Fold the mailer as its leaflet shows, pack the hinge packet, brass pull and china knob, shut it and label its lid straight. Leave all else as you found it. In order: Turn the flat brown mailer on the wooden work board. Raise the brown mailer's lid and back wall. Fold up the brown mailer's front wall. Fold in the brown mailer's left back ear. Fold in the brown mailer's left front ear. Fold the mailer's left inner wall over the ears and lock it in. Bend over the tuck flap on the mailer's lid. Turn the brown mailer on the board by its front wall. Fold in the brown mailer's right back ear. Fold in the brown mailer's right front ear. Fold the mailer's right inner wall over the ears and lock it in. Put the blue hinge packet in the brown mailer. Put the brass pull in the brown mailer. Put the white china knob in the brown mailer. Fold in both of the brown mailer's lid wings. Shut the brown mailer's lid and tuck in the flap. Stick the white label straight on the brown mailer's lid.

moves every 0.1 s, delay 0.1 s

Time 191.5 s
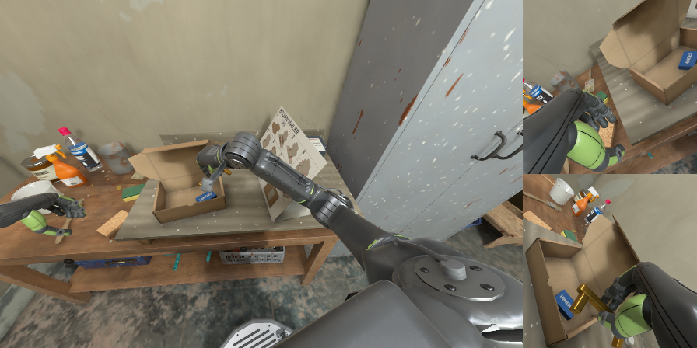C543 R458597347489595528416476549007t516534624i522556626m504555625r487551622l473552609e545598315 L379599308517598510507509401034t515478624i521429626m504429625r487428621l472426610e373565204 E476543

R454523503495499493500
R454522508495499493500
R456519513495499492500
R459516516494499491500
R468511514495499493500e461469498
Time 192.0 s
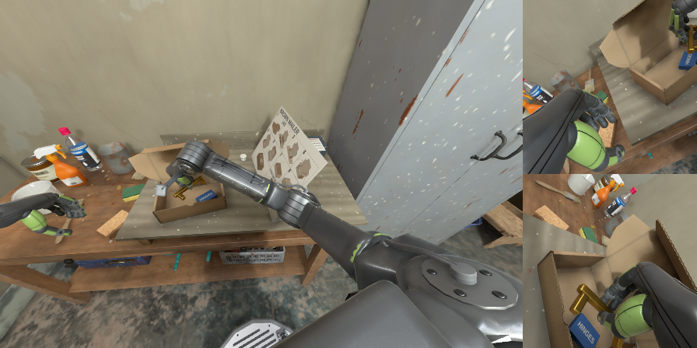C543 R433610350504598518413494549007t516533624i522556626m504555625r487551622l473552609e520589313 L379599308517598510507509401034t515478624i521429626m504429625r487428621l472426610e373565204 E476543

R486504507
R499499502
R504498500
hold
hold
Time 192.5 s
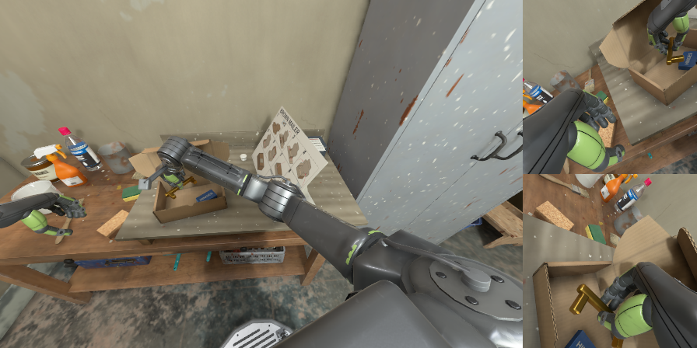C543 R427612353508598515413500549007t516533624i522556626m504555625r487551622l473552609e515584313 L379599308517598510507509401034t515478624i521429626m504429625r487428621l472426610e373565204 E476543

hold
hold
hold
R503498499
hold
